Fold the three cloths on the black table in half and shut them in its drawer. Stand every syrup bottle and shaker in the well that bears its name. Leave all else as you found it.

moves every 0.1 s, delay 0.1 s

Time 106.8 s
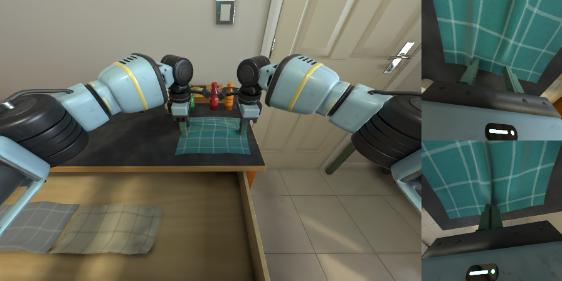C543 R528586353500600500499500600002e576538293 L474586356500600501501501400053e427538295 E500542

hold
L500504500
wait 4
L500504500499500500493
hold
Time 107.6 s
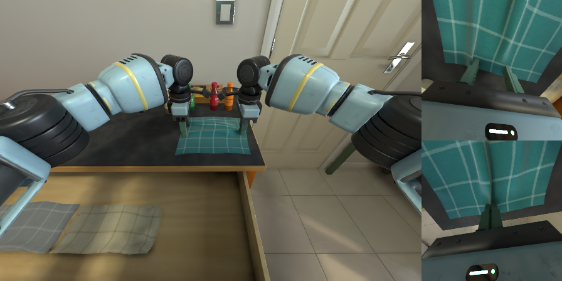C543 R528586353500600500499500600002e576538293 L474586356500600500501500400053e428538295 E500542

hold
hold
L500504500500500500494
hold
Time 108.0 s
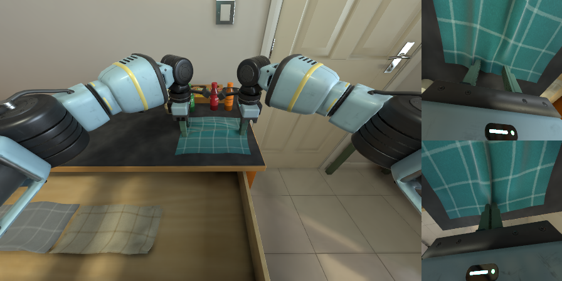C543 R528586353500600500499500600002e576538293 L474586356500600500501500400042e428538295 E500542

hold
hold
L500504500499500501493
hold
hold
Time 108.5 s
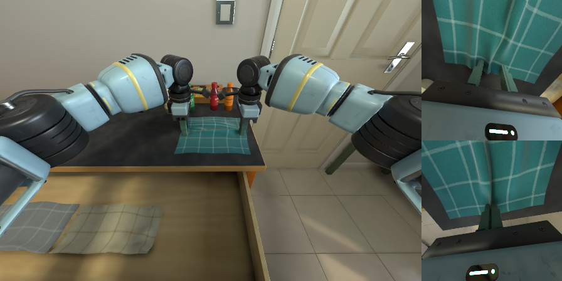C543 R528586353500600500499500600002e576538293 L474586356500600500502500400035e428538295 E500542

hold
L500504500499500500494
hold
hold
